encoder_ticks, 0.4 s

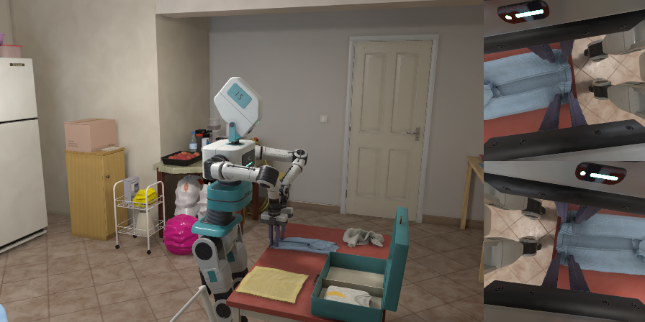R joints 94 19 -127 119 74 -54 14, 310 -65 17, 0 6 -100, 100 -1 0, 20. L joints 86 19 -118 116 71 -62 12, 312 37 16, 1 -7 -100, -100 1 -1, 20. Torso joints 387. Base. Camera 860 -2086 895, -33 92 -21, 94 34 0
3118,2270,606,3404,2887,1433,2205,20,3025,2264,710,3371,2854,1339,2185,20,387,0,0,2048

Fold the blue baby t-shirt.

3114,2276,602,3396,2884,1441,2194,10,3023,2267,710,3360,2861,1344,2172,10,386,0,0,2048
